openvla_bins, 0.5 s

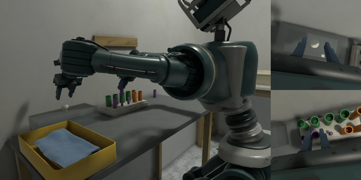R -80 -18 1060, -40 73 55, 68 -17 72, 21. L -332 27 853, -40 74 55, 68 -16 71, 50. Base. Camera 345, -2 -98 -20

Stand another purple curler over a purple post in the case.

127 138 129 128 128 128 38 128 128 128 128 128 128 117 128 128 128
